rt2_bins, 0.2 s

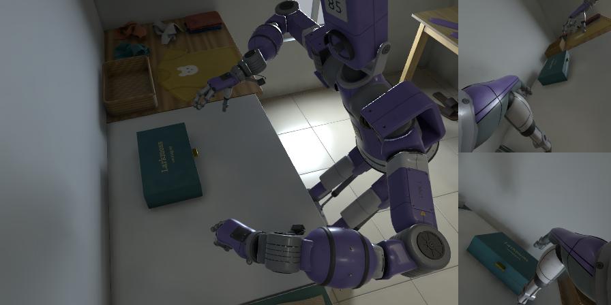R 474 -253 192, 49 10 -87, 85 18 50, 96, tips 15 -12 123, 23 101 126, 7 106 126, -10 40 66. L 555 289 188, 15 -21 -97, -55 79 -26, 72, tips 15 12 123, 16 -106 124, 6 -44 74, -10 -40 66. Base. Camera 640 713 971, -15 -68 -72, -96 27 -5

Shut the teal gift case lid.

1 128 128 128 128 128 128 0 128 128 128 128 128 128 128 128 128 128 128 128 128 128 128 128 128 128 64 128 128 128 128 128 128 128 128 128 128 128 128 128 128 128
